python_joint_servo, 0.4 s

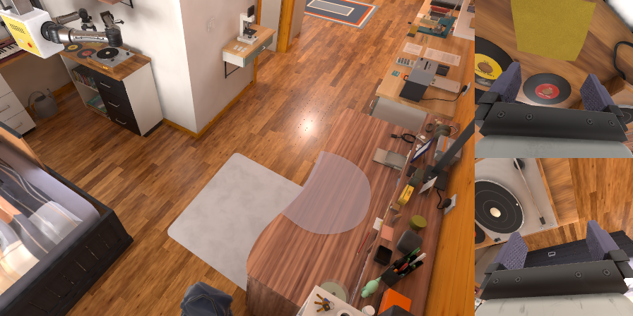R joints 80 61 -81 124 82 -92 70, 441 -280 1074, 9 -2 -100, -15 -99 0, 94. L joints 50 34 -50 82 56 -98 55, 583 261 920, 0 0 -100, 35 -94 0, 94. Torso joints 401. Base. Camera -993 -2301 2229, 56 34 -76, 52 -85 1
right.servo_j([1.404, 1.072, -1.409, 2.156, 1.428, -1.600, 1.222])
right.gripper.move(0.094)
left.servo_j([0.870, 0.592, -0.880, 1.440, 0.973, -1.711, 0.964])
left.gripper.move(0.094)
torso.move(0.401)
base.move(0.000, 0.000, 0.000)

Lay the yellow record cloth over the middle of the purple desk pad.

right.servo_j([1.405, 1.070, -1.409, 2.155, 1.428, -1.601, 1.222])
left.servo_j([0.890, 0.504, -0.907, 1.236, 0.928, -1.619, 0.879])
left.gripper.move(0.054)
